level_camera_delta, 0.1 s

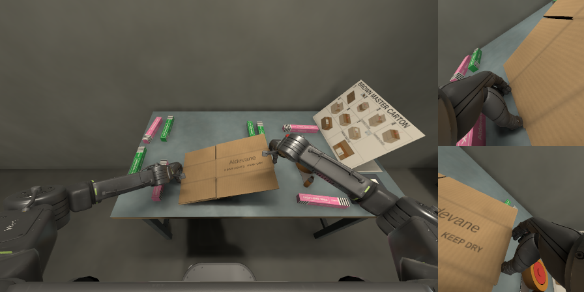R 226 558 414, 2 100 1, 8 -1 100, 55, tips 7 7 104, 15 75 105, 3 74 105, -10 74 102, -23 75 92. L -183 693 396, 20 98 0, 9 -2 -100, 55, tips 7 -6 104, 13 -74 105, 3 -73 104, -10 -74 102, -23 -76 91. Base. Head 0 50. Camera 707, 0 77 64, 100 0 0

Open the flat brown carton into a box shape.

R480486498515498500501t517498500i506497501m500500500r500500500l500500500 L526498499500503484501t516502501i509503500m501499501r500501500l500500500 B500500500
